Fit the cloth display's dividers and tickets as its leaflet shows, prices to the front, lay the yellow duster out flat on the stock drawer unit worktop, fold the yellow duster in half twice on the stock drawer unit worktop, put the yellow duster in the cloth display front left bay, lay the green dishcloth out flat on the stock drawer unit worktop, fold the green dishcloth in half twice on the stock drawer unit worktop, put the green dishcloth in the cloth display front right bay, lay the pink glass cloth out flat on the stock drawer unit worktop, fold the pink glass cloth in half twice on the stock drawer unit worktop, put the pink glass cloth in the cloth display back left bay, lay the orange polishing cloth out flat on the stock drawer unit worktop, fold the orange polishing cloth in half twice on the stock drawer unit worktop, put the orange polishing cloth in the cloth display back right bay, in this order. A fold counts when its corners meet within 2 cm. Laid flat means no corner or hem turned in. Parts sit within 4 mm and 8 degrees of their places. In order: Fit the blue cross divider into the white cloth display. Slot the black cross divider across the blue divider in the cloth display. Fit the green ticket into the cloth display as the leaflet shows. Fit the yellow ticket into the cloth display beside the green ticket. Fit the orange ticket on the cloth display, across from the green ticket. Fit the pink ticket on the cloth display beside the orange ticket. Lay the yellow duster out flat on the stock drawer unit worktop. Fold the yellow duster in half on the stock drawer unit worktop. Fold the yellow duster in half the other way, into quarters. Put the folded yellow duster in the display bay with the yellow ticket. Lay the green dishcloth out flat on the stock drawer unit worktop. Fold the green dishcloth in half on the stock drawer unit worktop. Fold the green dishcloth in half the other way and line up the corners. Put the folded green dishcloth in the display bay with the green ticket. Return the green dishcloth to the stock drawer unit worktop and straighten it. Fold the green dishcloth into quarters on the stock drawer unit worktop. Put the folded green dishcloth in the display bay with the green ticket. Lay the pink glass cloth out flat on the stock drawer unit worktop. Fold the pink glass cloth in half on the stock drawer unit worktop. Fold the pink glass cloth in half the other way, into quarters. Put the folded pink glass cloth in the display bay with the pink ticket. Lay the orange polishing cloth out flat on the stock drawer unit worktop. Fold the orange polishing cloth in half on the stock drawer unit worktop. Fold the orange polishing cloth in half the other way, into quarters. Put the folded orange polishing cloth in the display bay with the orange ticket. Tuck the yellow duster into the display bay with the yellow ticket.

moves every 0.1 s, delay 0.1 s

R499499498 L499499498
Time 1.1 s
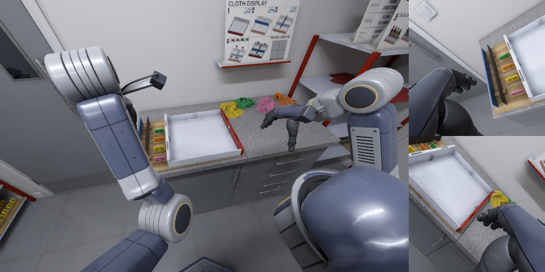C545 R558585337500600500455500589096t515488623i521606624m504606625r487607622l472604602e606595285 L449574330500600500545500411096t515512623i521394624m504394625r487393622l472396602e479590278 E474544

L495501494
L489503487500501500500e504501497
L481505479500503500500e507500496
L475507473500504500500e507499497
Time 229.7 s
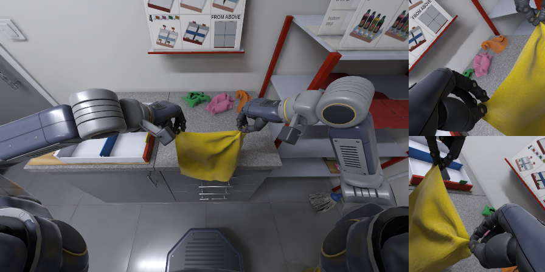C552 R532589325488599512430483569000t518549621i519560626m503547621r490543556l478542551e605600280 L478590324508599515454517413000t521453622i531443626m507452623r490457556l478458551e385561283 E500552

hold
hold
hold
hold
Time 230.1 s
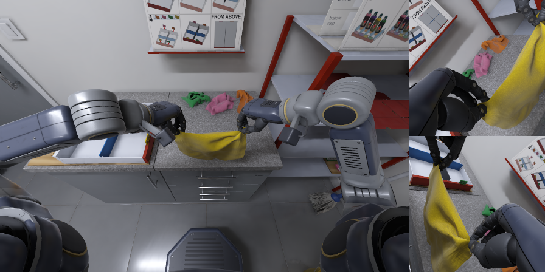C552 R531588325488598512430483569000t518549621i519560626m503547621r490543556l478542551e605600281 L478589324508599515454517413000t521453622i531443626m507452623r490457556l478458551e385561284 E500552

hold
hold
hold
hold
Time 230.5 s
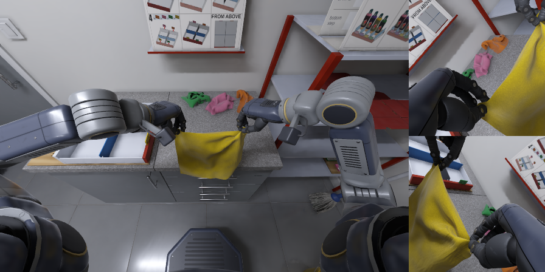C552 R531589325488599512430483569000t518549621i519560626m503547621r490543556l478542551e605600280 L478590324508599515454517413000t521453622i531443626m507452623r490457556l478458551e385561283 E500552

hold
hold
R500506498 L500506499
R499514498499500499500 L500513498499501501500
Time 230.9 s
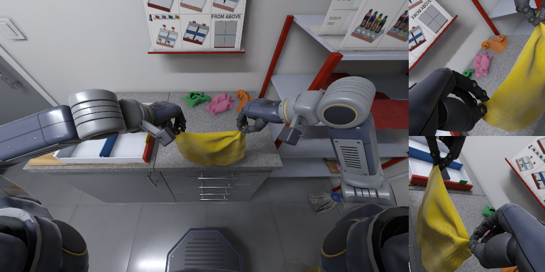C552 R532589325488599512430483569000t518549621i519560626m503547621r490543556l478542551e605600281 L478590324508599515454517413000t521453622i531443626m507452623r490457556l478458551e385561283 E500552

R499521497 L500520496498502501500
R500525496499500498500 L500525496498502501500
R499527495498500498500 L500526496498502501500
R499527496498500498500 L500526496498503501500e499513495
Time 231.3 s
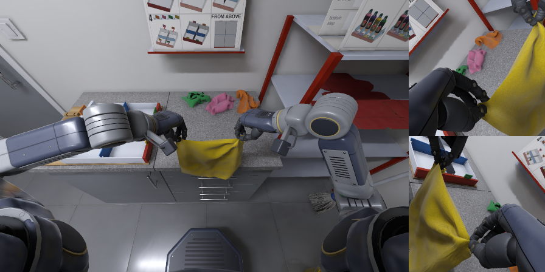C552 R531600323490599509429486570000t518549621i519560626m503547621r490543556l478542551e602608273 L478601323506599511451513414000t521453622i531443626m507452623r490457556l478458551e385568282 E500552

R499527496499500498500 L500527497498503501500e498512494
R499527496499500498500 L500527497499502501500e499513495
R499527497498500499500 L500527497499501501500e501514496
R500528498498500499500 L500527498498500501500
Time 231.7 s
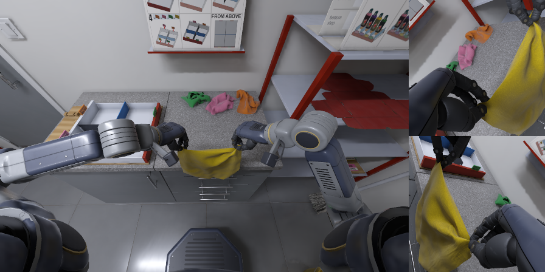C552 R531612322493599507429490570000t518549621i519560626m503547621r490543556l478542551e598616265 L478613322505599509448510415000t521453622i531443626m507452623r490457556l478458551e385573280 E500552

R500528499499500498500 L500527500
R500528500499500498500e490511480 L501528500499500501500
R500527500e490509480 L500528500498500501500
R500527500499500499500 L500527500498500501500
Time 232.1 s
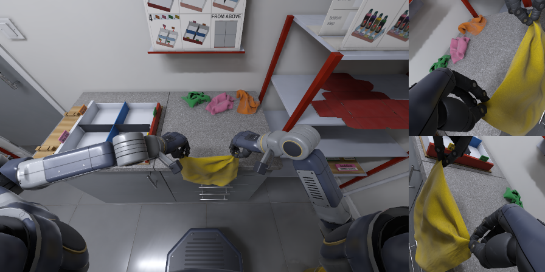C552 R531624322495600505429493570000t518549621i519560626m503547621r490543556l478542551e594621258 L478624322504600506448507415000t521453622i531443626m507452623r490457556l478458551e385579279 E500552

R499527502499500498500 L500526503499499501500
R499526506499500498500 L500525506499498501500
R500524511498500498500 L500524510498497502500
R501522515498500498500 L500522514497497502500e508506509
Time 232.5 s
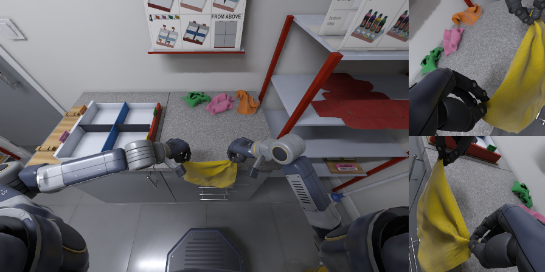C552 R531637326498600502429497570000t518549621i519560626m503547621r490543556l478542551e589625252 L478637325502600503450504413000t521453622i531443626m507452623r490457556l478458551e388586279 E500552

R501521516498500498500 L500521517497496501500e509505510
R501520517 L501520518498495501500e510508509
R501514521500500499500 L501515521500494501500e511508509
R501509525 L500510524500494500500e510506510
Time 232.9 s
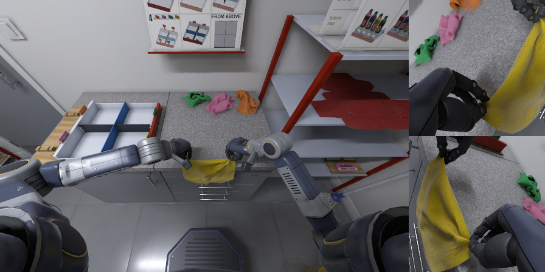C552 R531646334500600500428500570000t518549621i519560626m503547621r490543556l478542551e590623257 L478646334500600500456500410000t521453622i531443626m507452623r490457556l478458551e393589283 E500552

R500508526 L500508526500494500500e510505510
R500507526t502525485 L500507527501493500500e511505511
R500506526 L499505527501493500500
R501505526 L499504526500494500500
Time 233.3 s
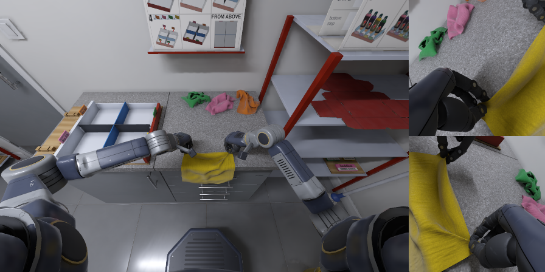C552 R531649346500600500428501570000t518549621i519560626m503547621r490543556l478542551e591620267 L478649346500600500465500406000t521453622i531443626m507452623r490457556l478458551e397591287 E500552

R500502526 L500502526500496500500
R500501527 L500501527501497500500
R500501527 L500500528501497500500e511495513
R500500527 L501501527501497500500e512494514
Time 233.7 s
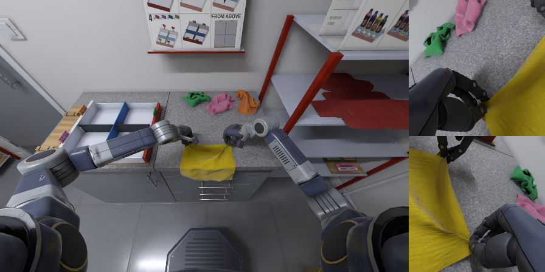C552 R531650356500600500428501570000t518549621i519560626m503547621r490543556l478542551e591616275 L478650356500600500470500405000t521453622i531443626m507452623r490457556l478458551e401591291 E500552

R500500528 L500501527501497500500
R500500528 L500500527500497500500
R499500527 L500499527500496500500
R500500526e493485523 L500499527501496500500
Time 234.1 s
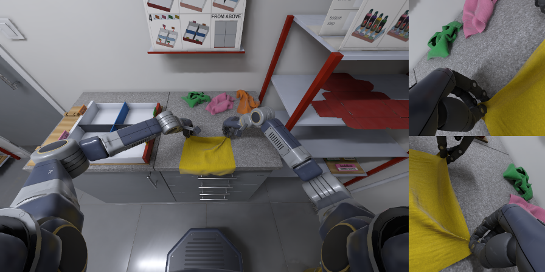C552 R530651370500600500428501570000t518549621i519560626m503547621r490543556l478542551e588610287 L478651370500600499475499403000t520453622i531443626m507453623r490457556l478458551e408589298 E500552

R500500527e492484522 L500500526501497500500
R500500527 L500500527501497500500
R500500527 L500501527501497499500
R500500527 L500501527501497499500e519495513
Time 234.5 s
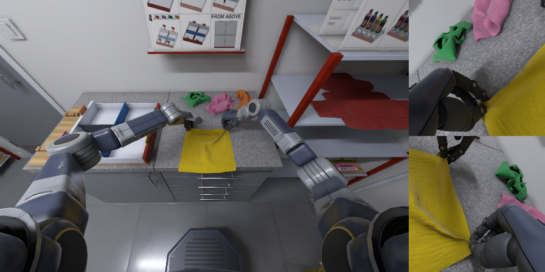C552 R530651383500600500428500570000t518549621i519560626m503547621r490543556l478542551e583603296 L478652383500600500480500402000t520452622i531443626m507453623r490457556l478458551e415588303 E500552

R500501526 L500501526500497500500
R500502525 L500501525500497500500
R500504518 L500504517501498500500
R500507508 L499506509
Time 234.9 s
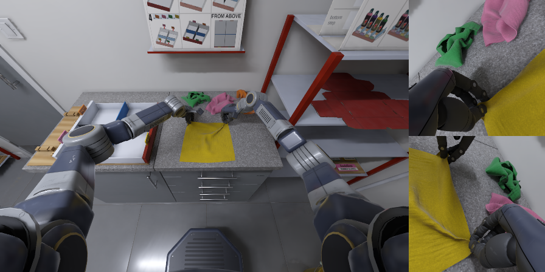C553 R530652394500600500428500570000t518549621i519560626m503547621r490543556l478542551e575597304 L478653393500600499483499401000t520452622i531443626m507453623r490457556l478458551e423586307 E500552

R500505502 L499504502
L500501499
hold
hold
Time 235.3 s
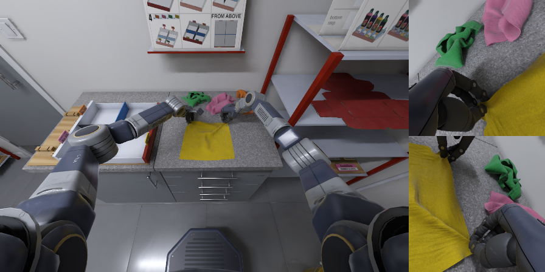C552 R530654395500600500428500570000t518549621i519560626m503547621r490543556l478542551e574597304 L478654394500600500483500401000t520452622i531443626m507453623r490457556l478458551e424586308 E500552

hold
hold
R500499498
hold
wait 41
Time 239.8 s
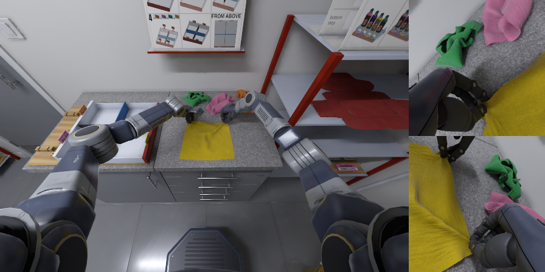C552 R530654395500600500428500570000t518549621i519560626m503547621r490543556l478542551e574597304 L478654394500600500483500401000t520452622i531443626m507453623r490457556l478458551e424586308 E500552

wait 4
L499499499
R501499499 L497499500
R502499500 L496499501
R502499501 L495499501
R502499501 L496499501
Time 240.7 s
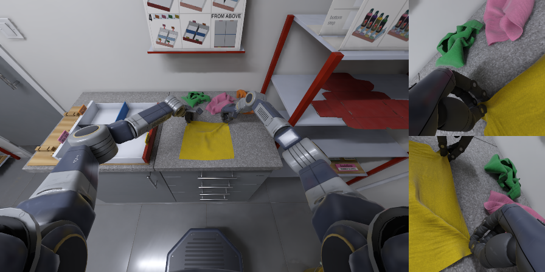C552 R531654395500600500428500570000t518549621i519560626m503547621r490543556l478542551e574597305 L477654395500600500483500401000t521452622i531443626m507453623r490457556l478458551e424586308 E500552

R502499500 L497499500
Lt500471483
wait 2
Lm498512492
L498500499
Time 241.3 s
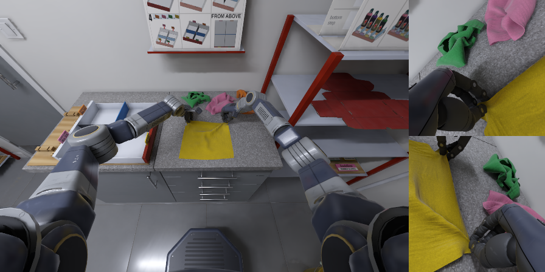C552 R531654396500600500428500570000t518549621i519560626m503547621r490543556l478542551e573596305 L476654395500600500483500401000t521452622i531443626m506452623r490457556l478458551e424586308 E500552

hold
Rt500515491i502483493m502497497r500500501l500499501 Lt498480489i490515494m500505496r500500502l501501501
R501498499t498495500i504496498m503509501r501497503l500499503 L499498498t496503499i492501498m501490501r500503503l501502505
R501497499t496478503i504507499m502520503r501497507l501497506 L499497498t495521502i494490499m500481502r500503507
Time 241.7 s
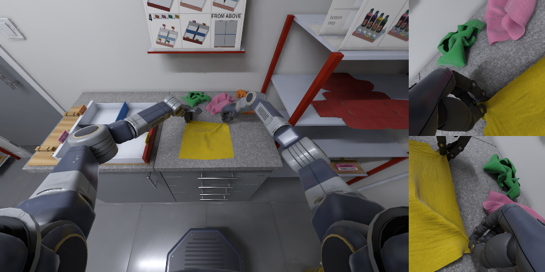C552 R531654396500600500428500570000t520549621i522561626m504548622r490542557l478541551e573596305 L476654395500600500483500401000t519452622i528442626m506453622r490457557l479459552e424586308 E500552

R501496498t494474504i501509500m502521504r500499508l501498505 L498496499t495525503i497490499m500479503r500502507
R501493498t496477503i501510500m502516503r500500506 L499494499t494526503i499490500m499480503l500500502
R500490498t499491501i500504500m501506501l500500502 L500490498t498510501i500496500m500493501r500499503l500500502
R500484498t500499500m500501500l500500502 L500484498t500501500m500499500r500500502
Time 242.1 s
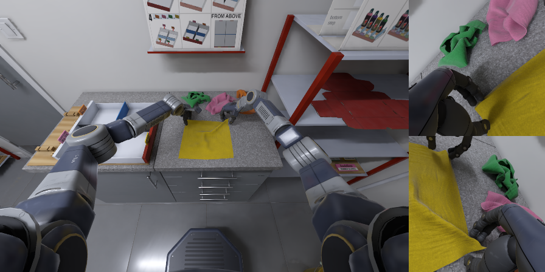C552 R531652396500600500428500570032t515523624i524570625m506570625r490540565l479539557e574596305 L476652395500600500483500401033t515478625i523430626m506429625r490460564l479460557e424586307 E500552

R500479498m500498500 L501479499r500500501l500500502e499488504
R500478498l500500502 L501478499
R500481498m500499500 L500481499m500501500
R500489499 L500489498l500501501
